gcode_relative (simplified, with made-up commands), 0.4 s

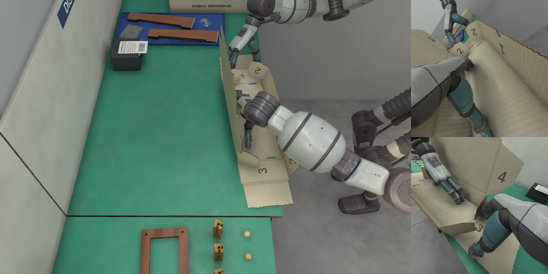R 700 -101 833, -16 34 -93, 87 49 4, 95, tips 21 0 153, 29 116 154, 6 115 154. L 722 157 796, 19 1 -98, -11 99 -1, 119, tips 21 45 130, 30 -160 130, 5 -160 131. Base. Camera 850 945 1790, 0 -59 -80, -100 0 0

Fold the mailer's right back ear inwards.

T1 G91 G1 X-2.2 Y-15.1 Z1.6 A-2.4 B-3.8 C-0.3 S94.0
T2 M100 (index) -0.8 0.0 1.1
